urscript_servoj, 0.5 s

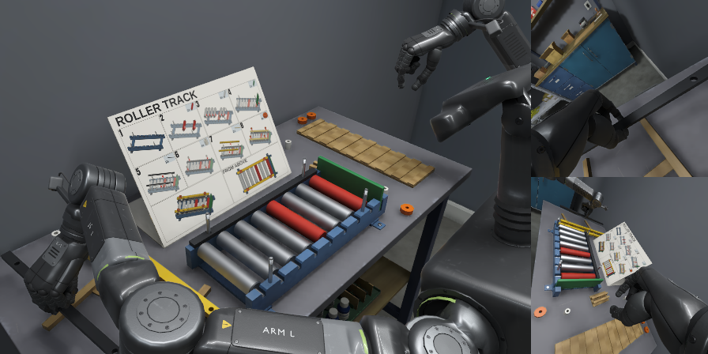R joints 126 74 -66 93 120 -91 -17, 447 -348 283, 11 14 -98, 63 75 18, 9, tips 15 30 124, 16 64 126, 6 43 74, -10 40 66, -21 39 60. L joints 115 46 -99 66 63 -108 109, 608 469 64, 0 1 -100, 11 -99 -1, 5, tips 15 -32 124, 16 -59 125, 7 -44 67, -10 -41 58, -21 -40 53. Torso joints 144. Base. Camera 1 607 693, 57 -60 -56, -72 -70 2
servoj([2.2051, 1.2936, -1.1551, 1.6171, 2.0910, -1.5895, -0.3018]) # right
rq_move(232) # right
set_thumb([0.015, 0.030, 0.124]) # right
set_index([0.016, 0.064, 0.126]) # right
set_middle([0.006, 0.043, 0.074]) # right
set_ring([-0.010, 0.040, 0.066]) # right
set_little([-0.021, 0.039, 0.060]) # right
servoj([2.0114, 0.8022, -1.7199, 1.1508, 1.0917, -1.8916, 1.9011]) # left
rq_move(242) # left
set_thumb([0.015, -0.032, 0.124]) # left
set_index([0.016, -0.059, 0.125]) # left
set_middle([0.007, -0.044, 0.067]) # left
set_ring([-0.010, -0.041, 0.058]) # left
set_little([-0.021, -0.040, 0.053]) # left
set_torso([0.144])
set_base([0.000, 0.000, 0.0000])

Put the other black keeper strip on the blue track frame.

servoj([2.2028, 1.2927, -1.1531, 1.6160, 2.0901, -1.5898, -0.3020]) # right
rq_move(231) # right
set_little([-0.021, 0.039, 0.059]) # right
servoj([2.3215, 0.8540, -1.8493, 1.5195, 1.2654, -1.9054, 1.7810]) # left
rq_move(255) # left
set_thumb([0.016, -0.047, 0.120]) # left
set_index([0.018, -0.045, 0.120]) # left
set_middle([0.007, -0.044, 0.063]) # left
set_ring([-0.010, -0.042, 0.056]) # left
set_little([-0.021, -0.041, 0.052]) # left
set_base([0.000, 0.000, 0.0002])
